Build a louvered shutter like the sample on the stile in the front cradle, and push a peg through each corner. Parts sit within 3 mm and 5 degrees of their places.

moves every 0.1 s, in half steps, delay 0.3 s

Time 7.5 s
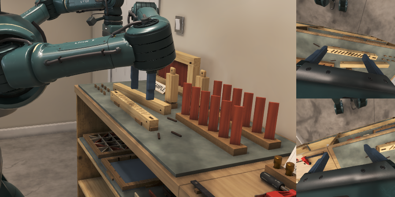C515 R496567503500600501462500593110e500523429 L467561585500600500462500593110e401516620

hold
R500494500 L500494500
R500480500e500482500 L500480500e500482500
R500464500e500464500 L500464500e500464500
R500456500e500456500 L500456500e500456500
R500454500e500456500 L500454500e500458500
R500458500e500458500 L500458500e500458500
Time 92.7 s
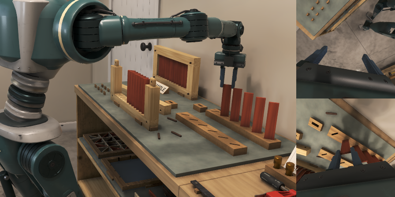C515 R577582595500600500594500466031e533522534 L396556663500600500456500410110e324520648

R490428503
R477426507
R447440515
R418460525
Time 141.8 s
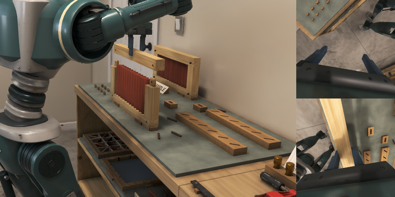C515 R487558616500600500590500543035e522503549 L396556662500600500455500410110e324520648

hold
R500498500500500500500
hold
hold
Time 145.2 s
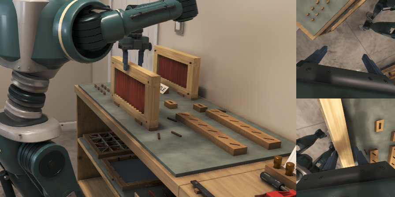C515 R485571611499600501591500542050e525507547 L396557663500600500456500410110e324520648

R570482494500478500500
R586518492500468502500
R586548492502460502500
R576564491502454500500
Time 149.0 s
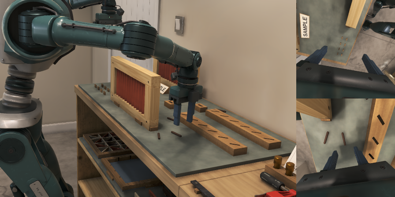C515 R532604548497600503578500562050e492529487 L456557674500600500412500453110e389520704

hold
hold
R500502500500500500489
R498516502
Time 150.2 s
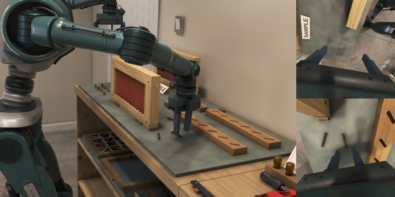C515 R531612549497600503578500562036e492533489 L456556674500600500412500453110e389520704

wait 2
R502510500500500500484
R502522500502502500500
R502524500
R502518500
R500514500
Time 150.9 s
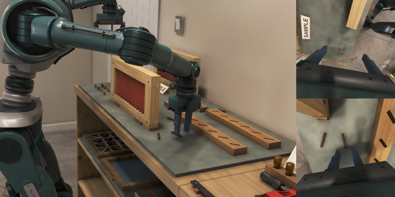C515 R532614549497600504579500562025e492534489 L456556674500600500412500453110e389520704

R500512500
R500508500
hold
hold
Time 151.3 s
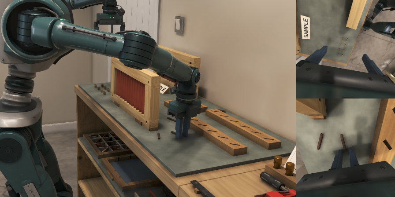C515 R532617549497600504579500561020e492536490 L456556674500600500412500453110e389520704

R500506500500500500480
hold
hold
hold
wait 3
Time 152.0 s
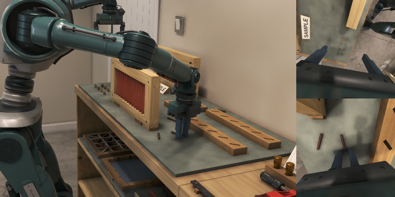C515 R532617549498600504579499561019e492536490 L456556674500600500412500453110e389520704

hold
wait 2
R498482500
R492460499502504502500
R468446498504522513500
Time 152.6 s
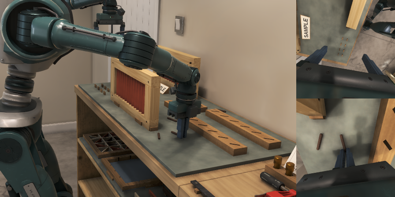C515 R532617549498600504579499561007e492536490 L456556674500600500412500453110e389520704

R440450494506540527500
R430464492507550533500
R432480494509552536500
R436488495509552536500
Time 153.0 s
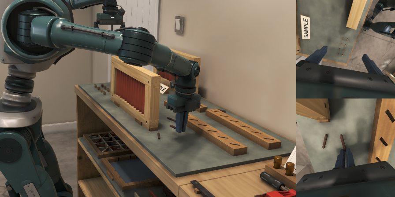C515 R527609549492599507585504552007e490532484 L456557674500600500412500453110e389520704

R440492496509552536500e477504460
R442494498509552536500
R446494498507552535500
R446494498507554535500
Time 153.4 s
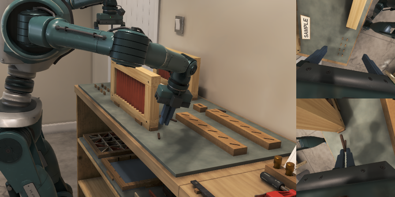C515 R512604547471593521595526517007e486533475 L456556674500600500412500453110e389520704

R447496501509552534500
R449502505509552534500
R450506509509552536500
R451512519509552536500
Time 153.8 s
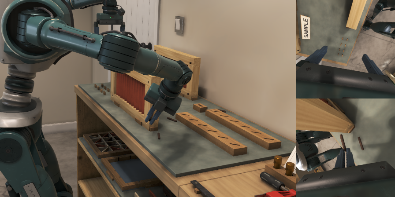C515 R500603547460582541584551481007e478535465 L456556674500600500412500453110e389520704

R454518528509552534500
R456528538507552533500
R465532548508548531500e490520497
R492526545505532521500
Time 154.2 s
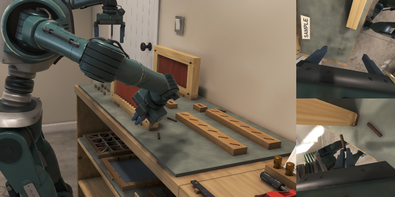C515 R489605550460567562555572457007e471539458 L456556674500600500412500453110e389520704

R513516536503516508500
R515508520
hold
R500500500500500500500
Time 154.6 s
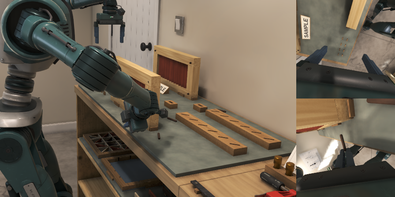C515 R484611559469557576525582449007e471544459 L456556674500600500412500453110e389519704

hold
R500500500
hold
hold
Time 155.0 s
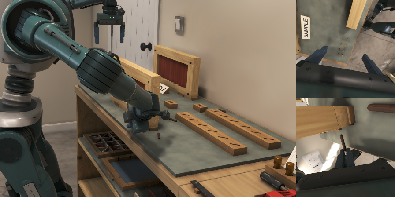C515 R485611561469557576524582449007e472544460 L456557674500600500412500453110e389519704

R512502502
R522504503498498498500
R516502504
R508500503500500498500
R504500501
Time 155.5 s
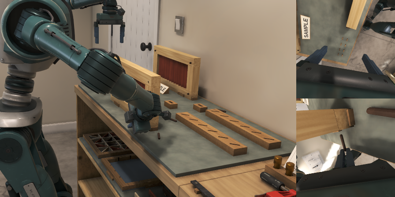C515 R488612561469557576525582448007e473544461 L456556674500600500412500453110e389519704

hold
R504500501
R504500503
hold
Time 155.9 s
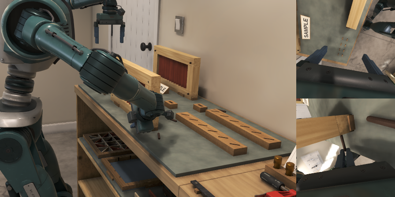C515 R489612561470557576526582449007e473545462 L456556674500600500412500453110e389519704

R502500502
R504500503
R504500501
R506500501
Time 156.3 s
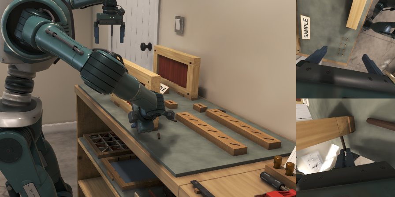C515 R490612562470557576526582449007e474545462 L456556674500600500412500453110e389519704

R506500503
hold
hold
hold
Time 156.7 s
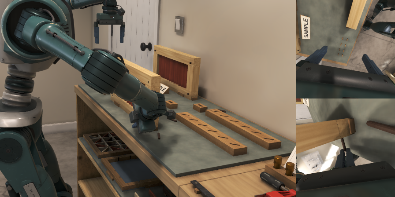C515 R491612562470557576526582449007e474545463 L456556674500600500412500453110e389519704

R487500494
R471502488
R456502482
R449500477
R454500479
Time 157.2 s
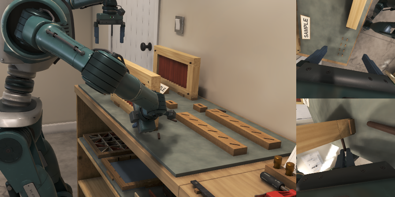C515 R489612562470557576526582449007e473545461 L456557674500600500412500453110e389519704

R466500485
R481500491
R498500500
R519500509
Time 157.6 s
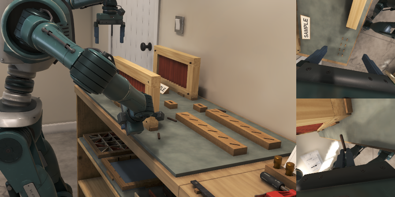C515 R479612557470557576526582449007e467543456 L456556674500600500412500453110e389519704

R536500517
R540500518
R534500515
R521500509
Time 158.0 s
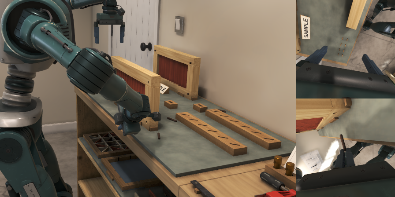C515 R480612558470557576526582449007e469544458 L456556674500600500412500453110e389519704

hold
hold
hold
hold
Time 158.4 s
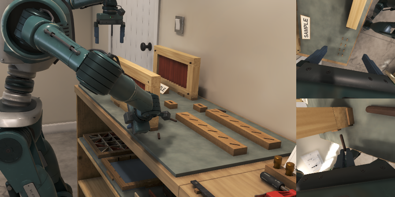C515 R486612560470557576526582449007e472545460 L456556674500600500412500453110e389519704

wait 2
R508500503
R513498506500502498500
R511498506
R508500503
hold
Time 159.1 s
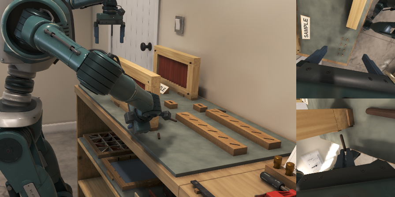C515 R487612561470557576526582449007e472545461 L456556674500600500412500453110e389519704

R504500501
R504500501
hold
R502500502
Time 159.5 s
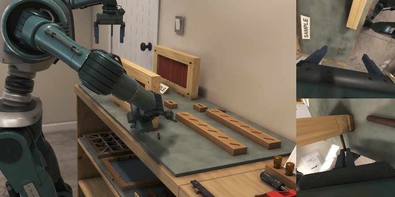C515 R489612562471558576526582448007e473545461 L456556674500600500412500453110e389519704

R504500503
hold
R506500501
R508500503
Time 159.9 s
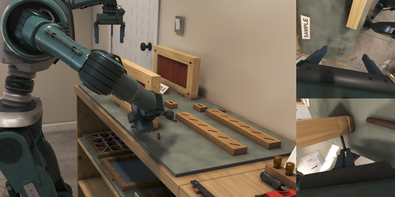C515 R489612562471558576526582448007e473545462 L456556674500600500412500453110e389519704

R508500503
hold
hold
R510500503
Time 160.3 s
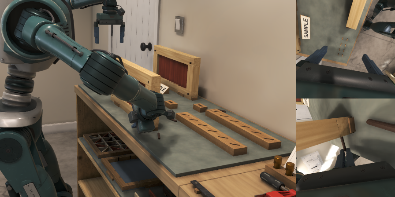C515 R490612562470558576526582449007e473545462 L456556674500600500412500453110e389519704

R515500506
R519498509500502502500
R523498509
R527498510
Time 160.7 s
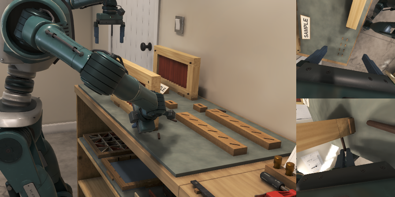C515 R491612562470557576526582449007e474546463 L456556674500600500412500453110e389519704

R525498510500504500500
R521498507
hold
R514500504
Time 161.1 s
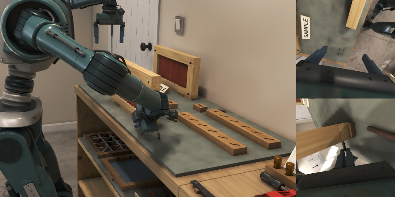C515 R493611564468557576525582448007e476546465 L456556674500600500412500453110e389519704

hold
R512500504500502498510
R506500501
R500500500500500500500
R490502497
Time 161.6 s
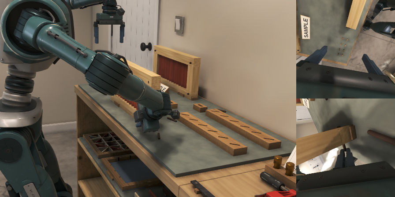C515 R494611564468557576524582448007e476546465 L456556674500600500412500453110e389519704

hold
hold
hold
hold
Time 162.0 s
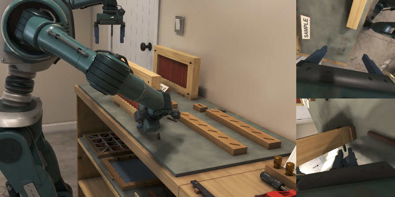C515 R494611564468557576524582448017e476546465 L456556674500600500412500453110e389519704

hold
R488500496
R475500490500502498500e490490484
R471500490
R475498492500500498500
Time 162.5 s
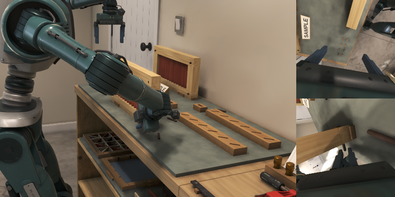C515 R493611564468557576524582448017e475546464 L456556674500600500412500453110e389519704

R486500496500500498500
hold
hold
R500500500500500500483
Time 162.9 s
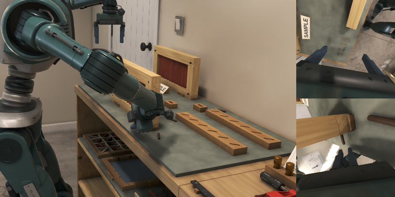C515 R488611562470557576525582448017e473544461 L456556674500600500412500453110e389520704

hold
hold
hold
R502500500
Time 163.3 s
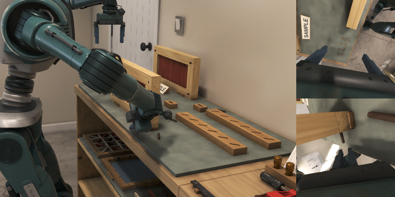C515 R488612562470557576525582448008e473544461 L456556674500600500412500453110e389520704

R512500504
R521500509
R525500512
R527500512
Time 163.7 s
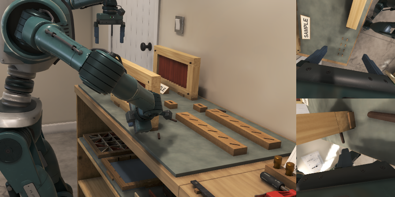C515 R488612562470558576525582448000e473545462 L456556674500600500412500453110e389520704

R527500512
R535498513
R540498516
R542498518
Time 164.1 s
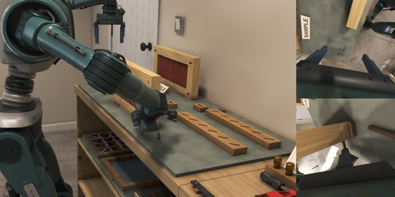C515 R492612564468557576525582448000e476546465 L456556674500600500412500453110e389520704

R527498510
hold
hold
hold
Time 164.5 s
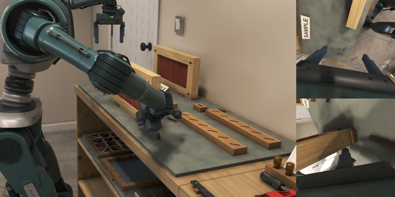C515 R496612566468557575525582448000e478546468 L456556674500600500412500453110e389520704

R516498504
R518498504
R518498504
hold
hold
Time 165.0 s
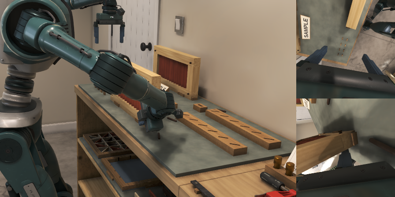C515 R497612566468557575525582448000e478547468 L456556674500600500412500453110e389520704

hold
R491498495500502498500 L514502476
R470498484498504500510 L528502447500500500485
R462496470491518509507 L537500422500502500500
R475490464484536514510 L543500409500502500474
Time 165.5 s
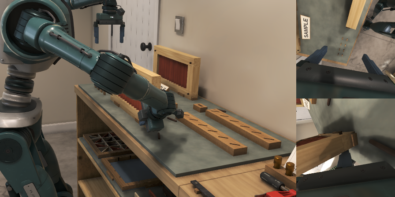C515 R497612566469557576525582448000e478546467 L456556673500600500412500453110e390519704

R495486465477548519500 L544500403500504500500e590444476
R511484467473554522508 L546502401500504500477e591442468
R518486472471554522500 L546502403
R520488475471556520506e510432501 L544504405498502500484
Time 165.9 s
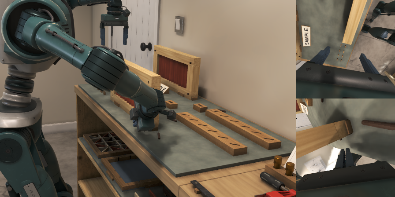C515 R491610560479563575509578438010e472539459 L465557656500600500411500454084e408508701

R521490477473554520500e516430514 L541506407498504500500
R523490479473552520505e516448516 L541508411498504498500
R525494479471556522500e512474514 L543512409
R525496479471558522506e509500509 L543518409498502500500
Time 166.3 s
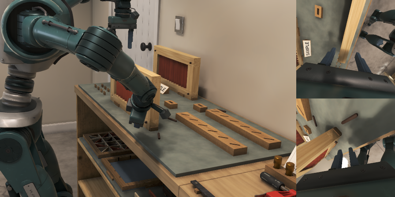C515 R495607554498576565469562427022e473525458 L474558635499600501410500456056e428499691

R527496480471558522500e509518507 L533524426
R529498478471558522503e518510517 L521530450
R529500480471558522500e530492532 L511522477
R529502482471558522500 L505510495
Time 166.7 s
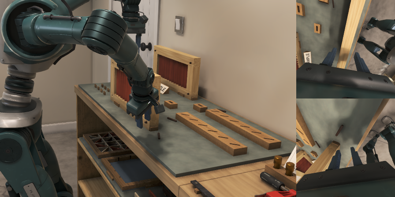C515 R500605549508588546432538438033e475523461 L483561615499600500409500458056e445496677

R531508480471558520500
R531516478471556520500
R525524483477544517500
R516530490484530510500
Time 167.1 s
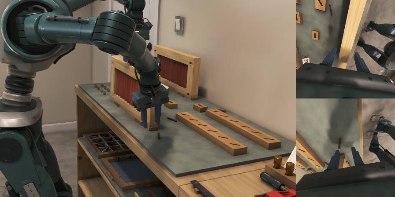C515 R507606545507597521406514469036e482521469 L485565610500600500409500458056e448497674

R507524493491516505500
R505510497
hold
hold
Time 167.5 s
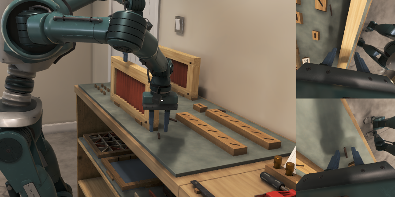C515 R512611542501600505400501497036e487523476 L486565611500600500409500458056e448497675

hold
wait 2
R500512500500500500484 L500518500500500500497
R502522500 L500536500
R502522502 L500540500500502500493
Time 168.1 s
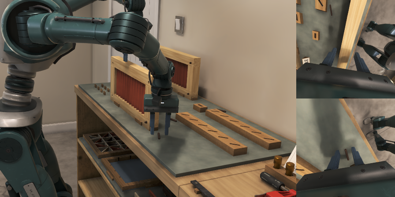C515 R512612541500600505400501497036e487523476 L485565611500600500409500458056e448497675

R500518502500498500500e505502509 L500536502
R500514500 L498522500
R500512500
R500508500
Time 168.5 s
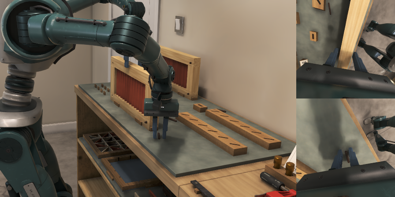C515 R512616542500600504400500497020e488525478 L485573611500600500409500459046e449501675

hold
hold
R500506500500500500480 L502500500500498500460
L502500500500498500460
L502500500500500500460
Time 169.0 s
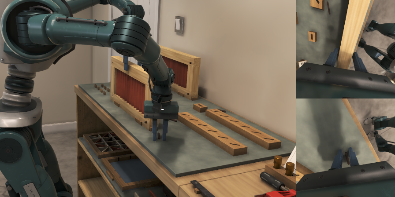C515 R512617542500600504400501497020e488525479 L485574611500600500409500459046e450501675

hold
hold
hold
hold
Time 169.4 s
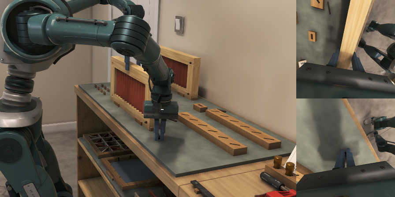C515 R512617542500600504400501497007e488525479 L485574611500600500409500458035e450501675

hold
R500482500
R503458505500494500500
R516438518500474500500
R528434530500452502500
R535444535500442502500
R535456537500438500500
